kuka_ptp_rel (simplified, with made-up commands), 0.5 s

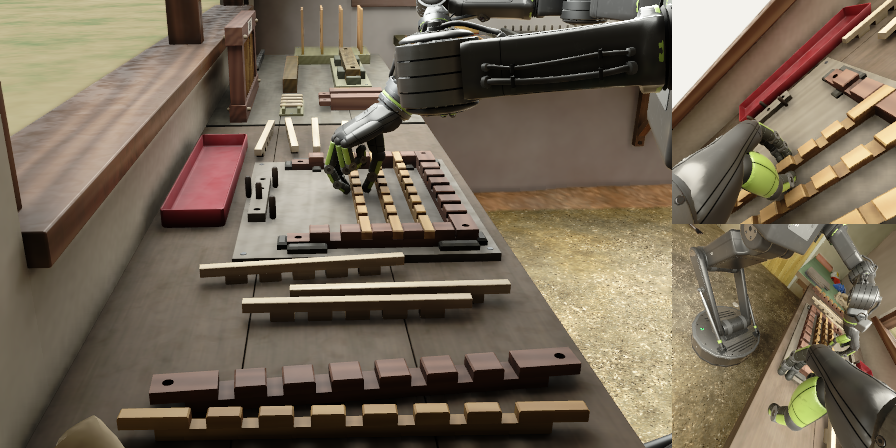R joints 85 64 -85 72 124 -97 -100, 441 -386 83, 0 0 -100, -35 94 0, 43, tips 15 18 124, 24 75 125, 7 76 125, -10 40 66, -21 39 59. L joints 82 2 -95 82 45 -92 100, 528 -55 18, 1 3 -100, -95 -31 -2, 18, tips 14 -30 124, 22 -63 125, 6 -63 125, -10 -43 56, -22 -41 51. Torso joints 369. Base. Camera 220 1016 378, 28 -89 -36, -95 -30 -1

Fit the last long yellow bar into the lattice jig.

R: PTP_REL {A1 0.00, A2 0.01, A3 0.00, A4 0.17, A5 -0.03, A6 0.09, A7 0.14}
R: GRIP(42.9)
L: PTP_REL {A1 5.27, A2 7.92, A3 2.96, A4 10.64, A5 4.52, A6 -1.43, A7 -3.97}
L: GRIP(21.1)
L: SET_thumb({thumb_x -0.2, thumb_y 1.2, thumb_z 0.0})
L: SET_index({index_x 1.6, index_y -1.1, index_z -0.1})
L: SET_middle({middle_x 0.0, middle_y -1.3, middle_z -0.1})
L: SET_ring({ring_x 0.2, ring_y 2.6, ring_z 5.9})
L: SET_little({little_x 0.1, little_y 0.9, little_z 5.8})
